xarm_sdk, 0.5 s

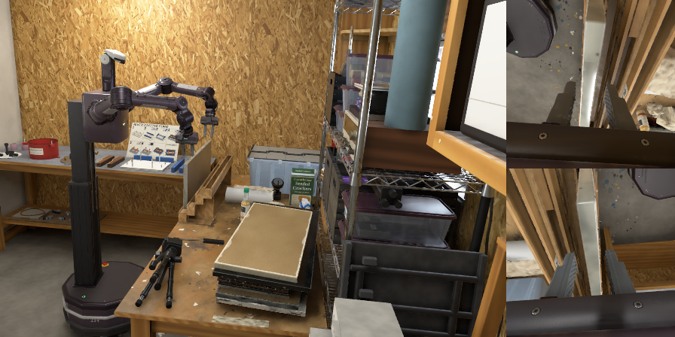R 516 -196 348, 4 34 -94, -99 12 0, 34. L 578 311 348, -4 -34 -94, 99 -12 0, 34. Base. Camera 778 -2269 861, 4 96 -27, 100 -2 6
right.set_servo_cartesian([516.1, -196.0, 348.1, -179.8, 20.0, -96.9])
right.set_gripper_position(262)
left.set_servo_cartesian([578.3, 311.0, 348.4, 179.8, 20.1, 83.0])
left.set_gripper_position(262)
base.move(0.0, 0.0, 0.0)

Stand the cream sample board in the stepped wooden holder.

right.set_servo_cartesian([518.1, -199.3, 346.3, -179.9, 20.4, -97.0])
left.set_servo_cartesian([580.4, 307.0, 348.3, 179.9, 19.9, 83.0])
base.move(35.1, -65.0, -1.2)
